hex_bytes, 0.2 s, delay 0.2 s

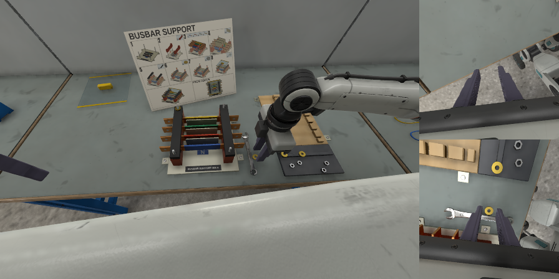R 168 444 223, 0 100 0, 5 0 -100, 31. L -420 329 115, 0 100 0, 97 0 -25, 41. Base. Camera 469, 0 85 53, 100 0 0

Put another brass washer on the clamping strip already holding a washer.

7F7803806800800800C1F800800800800800800AE6800800800
